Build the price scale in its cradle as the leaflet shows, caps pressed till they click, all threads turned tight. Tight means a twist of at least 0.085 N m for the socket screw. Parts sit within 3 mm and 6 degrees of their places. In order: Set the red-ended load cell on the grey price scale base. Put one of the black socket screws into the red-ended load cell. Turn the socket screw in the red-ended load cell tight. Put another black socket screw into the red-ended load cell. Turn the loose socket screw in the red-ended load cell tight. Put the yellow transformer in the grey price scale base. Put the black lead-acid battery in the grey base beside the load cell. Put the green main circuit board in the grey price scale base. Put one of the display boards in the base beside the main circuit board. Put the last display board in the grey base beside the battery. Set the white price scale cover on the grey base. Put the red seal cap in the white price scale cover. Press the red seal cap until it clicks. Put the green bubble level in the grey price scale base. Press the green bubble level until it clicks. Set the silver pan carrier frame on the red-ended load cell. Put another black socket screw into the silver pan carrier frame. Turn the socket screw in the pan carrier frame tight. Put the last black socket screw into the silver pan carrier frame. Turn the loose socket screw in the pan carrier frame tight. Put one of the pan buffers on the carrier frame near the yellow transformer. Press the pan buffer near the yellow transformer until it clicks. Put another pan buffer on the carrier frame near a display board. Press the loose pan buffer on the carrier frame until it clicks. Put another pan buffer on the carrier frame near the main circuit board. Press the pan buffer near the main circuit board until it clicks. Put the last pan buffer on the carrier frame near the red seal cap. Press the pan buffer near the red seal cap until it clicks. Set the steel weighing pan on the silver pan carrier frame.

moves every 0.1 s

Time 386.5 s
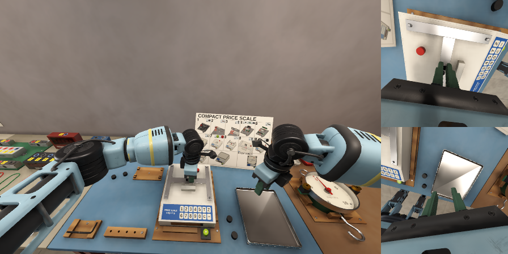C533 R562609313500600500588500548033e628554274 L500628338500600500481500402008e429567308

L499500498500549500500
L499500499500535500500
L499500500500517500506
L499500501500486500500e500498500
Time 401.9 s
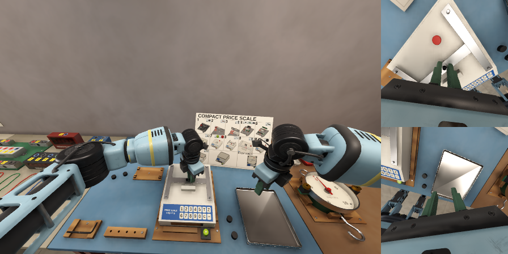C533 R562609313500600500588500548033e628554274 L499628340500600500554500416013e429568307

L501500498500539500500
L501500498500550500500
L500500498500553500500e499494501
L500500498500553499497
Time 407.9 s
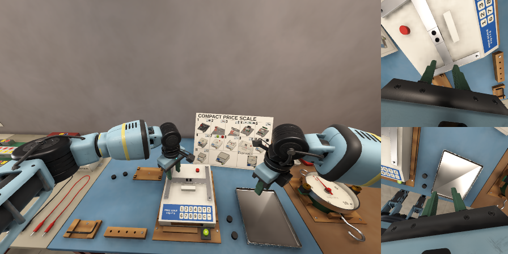C533 R562609313500600500588500548033e628554274 L477623342500600500436500423040e410561304

L448510509500502500500e464503485
L449508510500502500500e466501484
L449509510500502500500e470501484
L448510510500502500500e472501484
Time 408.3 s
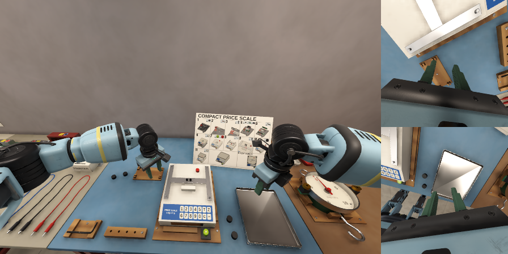C533 R562609313500600500588500548033e628554274 L455627346500600500434500425040e395562298

L448509510500502500500
L448510509500502500500
L449509510500502500500
L448509510500502501500
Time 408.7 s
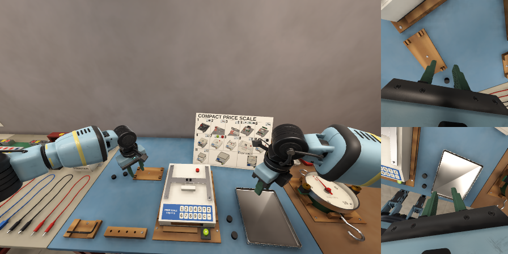C533 R562609313500600500588500548033e628554274 L432631350500600500431500427040e385563290

L449509510500502501500
L448508510500502500500e487499489
L449509510500502500500e489499490
L453511509500502500500e493502493
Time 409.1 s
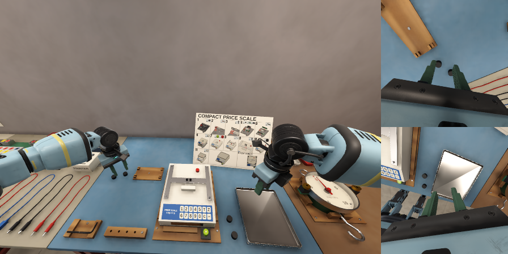C533 R562609313500600500588500548033e628554274 L409635354500600500429500430040e379564285

L460515507
L473516505501501500500
L487517503
L496514501
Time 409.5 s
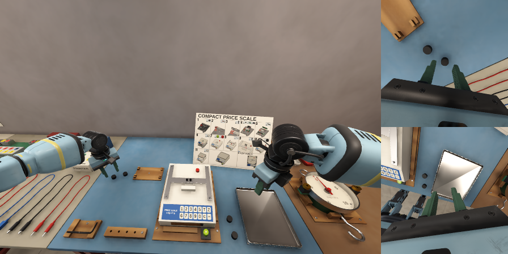C533 R562609313500600500588500548033e628554274 L397641356501600500428500431040e379566284

hold
L500501500500500501500
L500500500
hold
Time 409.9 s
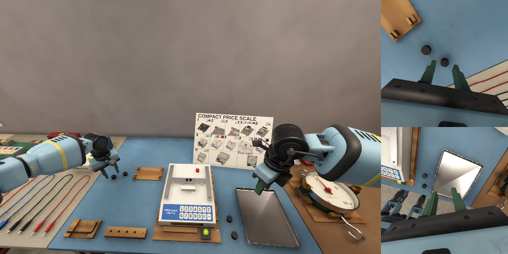C533 R562609313500600500588500548033e628554274 L397643356500600500428500431040e379567284

hold
L500506500
L500512500
L500515499
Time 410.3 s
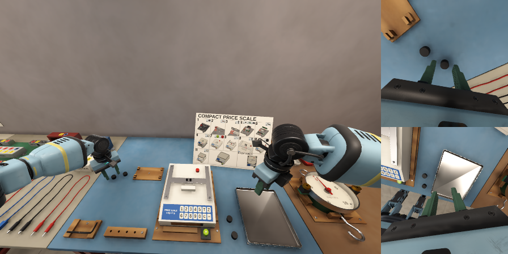C533 R562609313500600500588500548033e628554274 L396647356500600500428500431040e380569285

L500513499
L500508500
hold
hold
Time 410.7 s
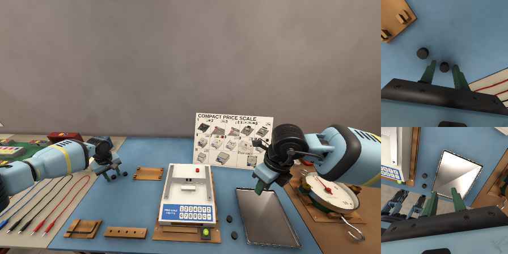C533 R562609313500600500588500548033e628554274 L396650356500600500428500431040e380570285

L500500500500500500460
hold
hold
hold
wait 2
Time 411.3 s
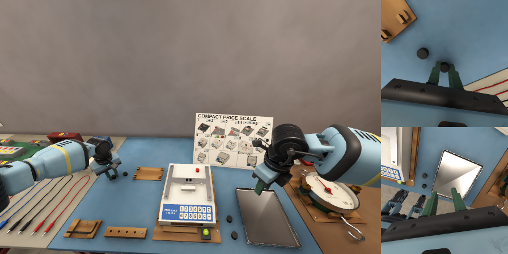C533 R562609313500600500588500548033e628554274 L396650356500600500428500431020e380570285

L501493499
L503485498500501500500
L511478495500504500500
L521476490500506500500
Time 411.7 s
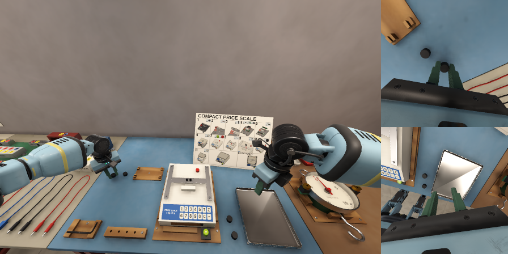C533 R562609313500600500588500548033e628554274 L399644355499600500426500433020e379568284

L532478484500509499500e493487497
L540482480499512499500
L544485478499513500500
L545485478500513500500
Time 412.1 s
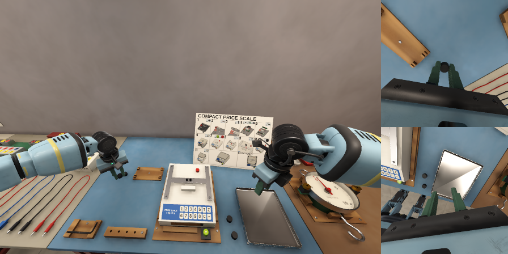C533 R562609313500600500588500548033e628554274 L415636347500600500416500445020e377564283

L544485478500513500500
L543485479499512499500
L544485479499512499500e509494510
L544485479500513500500e512493512
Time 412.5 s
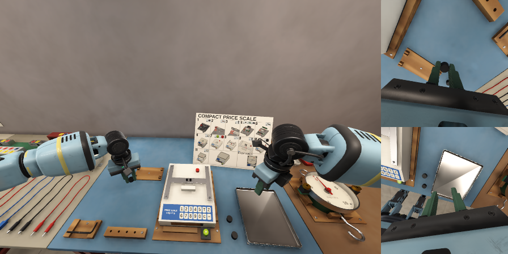C533 R562609313500600500588500548033e628554274 L434629338500600500407500462020e379562286

L544485479500513500500e514495513
L544485478500513500500e517496515
L544486478499513500500e519496516
L543486479499512499500
